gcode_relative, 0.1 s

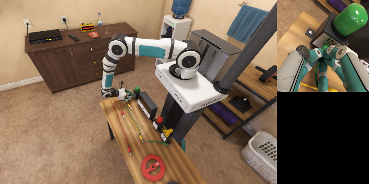R 253 -277 51, -82 -7 -58, 9 96 -25, 9, tips 0 -10 146, 11 -2 145, 5 10 146, -9 13 148, -15 -6 147. Base. Camera 555 425 931, -32 -60 -73, -91 41 6

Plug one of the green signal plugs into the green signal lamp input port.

G91 G1 X1.0 Y-0.1 Z0.2 A0.0 B0.0 C0.0 S10.7
M100 (index) 1.8 -0.6 0.3
